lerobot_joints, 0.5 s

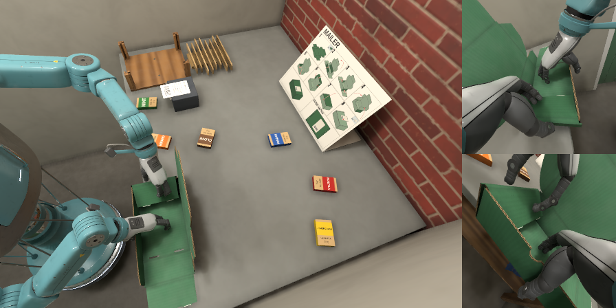R joints 35 17 -30 108 16 -88 15, 522 -134 800, -4 -9 -100, 94 32 -6, 88, tips 16 -3 124, 21 100 125, 4 101 125. L joints 84 19 -80 78 80 -63 12, 542 1 858, -27 -1 -96, -64 75 18, 55, tips 15 -14 125, 21 -83 126, 4 -85 125. Torso joints 245. Base. Camera 730 -331 1617, 10 49 -87, 99 -11 5
{"right_j1.pos": 35.0, "right_j2.pos": 16.9, "right_j3.pos": -30.3, "right_j4.pos": 108.2, "right_j5.pos": 16.2, "right_j6.pos": -88.3, "right_j7.pos": 15.2, "right_grip.pos": 92, "right_thumb_x.pos": 16.3, "right_thumb_y.pos": -3.2, "right_thumb_z.pos": 124.3, "right_index_x.pos": 20.8, "right_index_y.pos": 100.0, "right_index_z.pos": 125.1, "right_middle_x.pos": 4.2, "right_middle_y.pos": 100.6, "right_middle_z.pos": 125.0, "left_j1.pos": 84.1, "left_j2.pos": 18.8, "left_j3.pos": -80.4, "left_j4.pos": 78.1, "left_j5.pos": 80.5, "left_j6.pos": -62.6, "left_j7.pos": 12.2, "left_grip.pos": 57, "left_thumb_x.pos": 15.4, "left_thumb_y.pos": -13.9, "left_thumb_z.pos": 124.8, "left_index_x.pos": 20.9, "left_index_y.pos": -82.9, "left_index_z.pos": 125.7, "left_middle_x.pos": 4.0, "left_middle_y.pos": -84.9, "left_middle_z.pos": 125.3, "t1.pos": 244.9, "forward.pos": 0.0, "left.pos": 0.0, "turn_left.pos": 0.0}

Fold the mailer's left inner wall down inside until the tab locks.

{"right_j1.pos": 35.6, "right_j2.pos": 16.5, "right_j3.pos": -30.5, "right_j4.pos": 106.0, "right_j5.pos": 17.1, "right_j6.pos": -89.1, "right_j7.pos": 14.7, "right_grip.pos": 92, "right_thumb_x.pos": 16.5, "right_thumb_y.pos": -2.6, "right_thumb_z.pos": 124.4, "right_index_x.pos": 20.7, "right_index_y.pos": 100.2, "right_index_z.pos": 125.0, "right_middle_x.pos": 5.0, "right_middle_y.pos": 102.4, "right_middle_z.pos": 126.3, "left_j1.pos": 81.7, "left_j2.pos": 20.6, "left_j3.pos": -81.1, "left_j4.pos": 79.5, "left_j5.pos": 82.2, "left_j6.pos": -56.5, "left_j7.pos": -10.5, "left_grip.pos": 55, "left_thumb_x.pos": 14.8, "left_thumb_y.pos": -13.6, "left_thumb_z.pos": 124.7, "left_index_x.pos": 20.9, "left_index_y.pos": -82.3, "left_index_z.pos": 125.7, "left_middle_x.pos": 4.0, "left_middle_y.pos": -81.6, "left_middle_z.pos": 125.3, "t1.pos": 244.1, "forward.pos": 0.1, "left.pos": 0.1, "turn_left.pos": 0.0}
